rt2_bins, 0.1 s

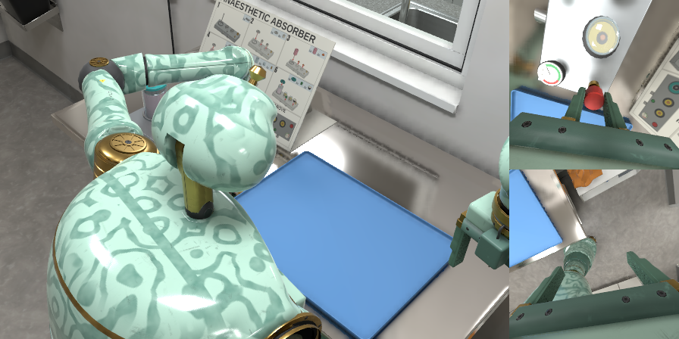R 331 -279 361, 0 0 -100, -5 -100 0, 110. L 428 467 91, 0 1 -100, 96 28 0, 31. Base. Camera -208 -497 993, 44 61 -66, 81 -58 0

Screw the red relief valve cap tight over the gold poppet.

0 128 128 128 128 128 128 0 128 128 126 128 128 128 210 128 128 128
